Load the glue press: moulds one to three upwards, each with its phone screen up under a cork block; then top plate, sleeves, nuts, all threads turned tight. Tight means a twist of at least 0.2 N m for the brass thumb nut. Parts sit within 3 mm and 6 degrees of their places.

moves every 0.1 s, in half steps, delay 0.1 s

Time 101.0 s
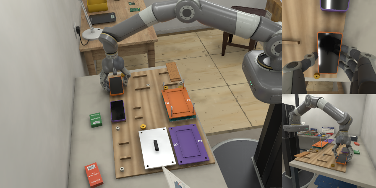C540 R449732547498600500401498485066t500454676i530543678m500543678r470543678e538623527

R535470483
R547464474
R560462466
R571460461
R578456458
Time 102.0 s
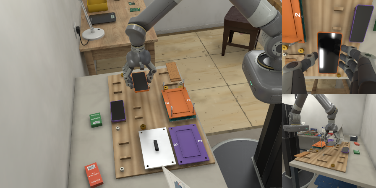C540 R484712528497600500401497485066t500454676i530543678m500543678r470543678e562584518

R585466454
R585468454
R585470454
R585476454
R581482455
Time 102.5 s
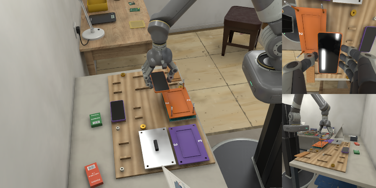C540 R508704515497600500401497485066t500454676i530543678m500543678r470543678e582569511

R573490461
R562498468
R545510474
R531518482
R515522492
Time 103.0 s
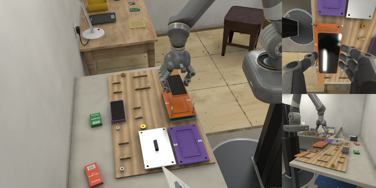C540 R525704505497600500401497486066t500454676i530543678m500543678r470543678e595563508

R505520497500500498500
R502514500
R500508500
hold
hold
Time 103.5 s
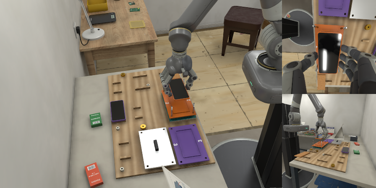C540 R527708505498600500401498486066t500454676i530543678m500543678r470543678e593564507

R500500500
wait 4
R500508500
R500518500
R500530500
R500538502500500502500
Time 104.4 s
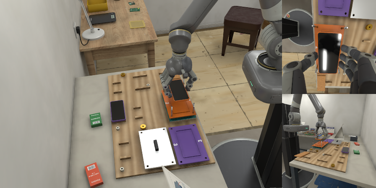C540 R527710505499600500401499486066t500454676i530543678m500543678r470543678e591565507

R502540501
R502536500
R500528500
R500522500
R500516500
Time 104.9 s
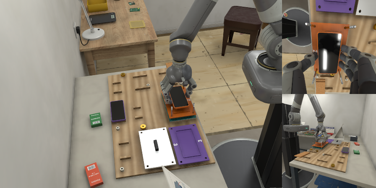C540 R527720505498600500401498486066t500454676i530543678m500543678r470543678e583569507

R502512500
R500508500
R500506500
R500504500
R500502500
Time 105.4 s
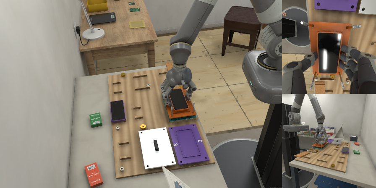C540 R527724505498600500401498486066t500454676i530543678m500543678r470543678e580570507

hold
hold
R500502500t500506500i500497500m500497500r500497500
Rt500501500i500499500m500499500r500499500
Rt500498500i500502500m500502500r500502500
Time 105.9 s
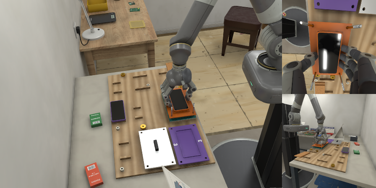C540 R527724505498600500401498486067t500453676i530544678m500544678r470544678e579571507

Rt500497500i500503500m500503500r500503500
Rt500496500i500504500m500504500r500504500
Rt500494500i500505500m500506500r500505500
Rt500494500
Rt500494500i500503500m500503500
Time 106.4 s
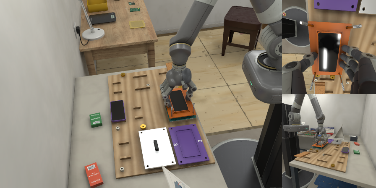C540 R527724505498600500401498486076t500450676i530548678m500549678r470549678e579571507

hold
hold
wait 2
R500492500
R500480500
R500464502t500501500
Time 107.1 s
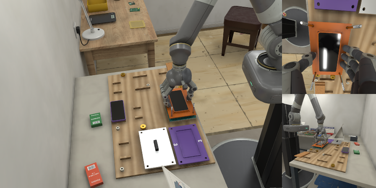C540 R527724505498600500401498486082t500445676i530550678m500550678r470550678e580570507

R500454508t500504500i500496500m500496500r500496500
R501446518t500505500i500495500m500495500r500495500
R500444533502500500500t500505500i500495500m500495500r500495500
R499450552504502499500t500505500i500495500m500495500r500496500
R499460568504502501500t500505500i500497500
